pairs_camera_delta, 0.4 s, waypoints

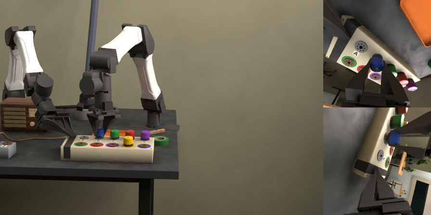R -305 93 1841, 51 71 -48, 50 -70 -51, 0. L -212 83 1833, 2 99 14, 88 -8 47, 30. Camera 618, 2 -97 -25

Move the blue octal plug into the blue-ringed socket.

L: position x=-5 y=-34 z=-12 rotation rx=-9.5 ry=-0.5 rz=+1.5 grip=-5
